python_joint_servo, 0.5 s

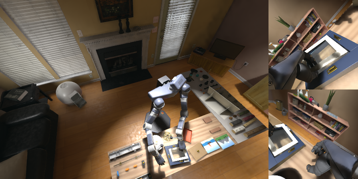R joints 62 55 -33 68 58 -86 -19, 535 -474 158, 0 26 -97, 100 2 0, 46, tips 15 17 125, 21 77 126, 3 78 126, -13 78 122, -28 80 109. L joints -32 56 -35 50 -1 -70 38, 558 -201 81, 10 9 -99, -93 36 -6, 17, tips 16 -31 125, 24 -63 125, 6 -63 125, -10 -42 56, -22 -42 51. Torso joints 561. Base. Camera 518 -757 1587, -54 28 -79, 50 86 -3
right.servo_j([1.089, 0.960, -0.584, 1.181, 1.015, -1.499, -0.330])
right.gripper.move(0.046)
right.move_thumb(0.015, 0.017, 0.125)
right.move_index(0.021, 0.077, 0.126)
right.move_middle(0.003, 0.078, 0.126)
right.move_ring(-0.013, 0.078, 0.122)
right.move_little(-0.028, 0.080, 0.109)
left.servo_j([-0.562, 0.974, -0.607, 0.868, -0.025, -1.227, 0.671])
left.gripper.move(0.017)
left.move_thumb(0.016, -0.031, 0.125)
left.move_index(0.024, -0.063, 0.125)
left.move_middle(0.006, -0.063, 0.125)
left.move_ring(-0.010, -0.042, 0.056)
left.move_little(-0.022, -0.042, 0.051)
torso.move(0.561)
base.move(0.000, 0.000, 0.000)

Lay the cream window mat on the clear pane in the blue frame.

right.servo_j([1.089, 0.959, -0.584, 1.182, 1.015, -1.500, -0.330])
right.move_index(0.021, 0.077, 0.125)
right.move_middle(0.004, 0.078, 0.126)
left.servo_j([-0.593, 1.006, -0.589, 0.776, 0.009, -1.224, 0.660])
left.gripper.move(0.002)
left.move_thumb(0.017, -0.047, 0.120)
left.move_index(0.023, -0.054, 0.123)
left.move_middle(0.006, -0.057, 0.123)
left.move_ring(-0.011, -0.042, 0.057)
left.move_little(-0.021, -0.041, 0.051)
